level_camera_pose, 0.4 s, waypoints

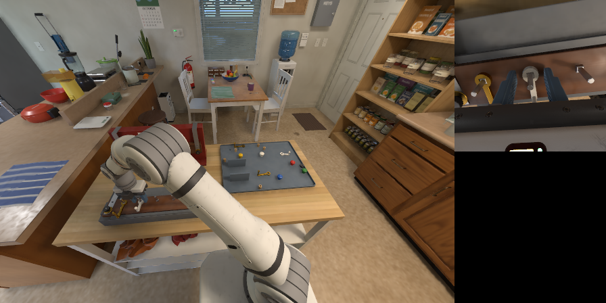R -404 640 363, 0 100 0, 100 0 4, 40. Base. Camera 731, 0 68 73, 100 0 0
R399660341500600500600500504040 B500500500

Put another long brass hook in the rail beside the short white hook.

R401649341499600500600501502040
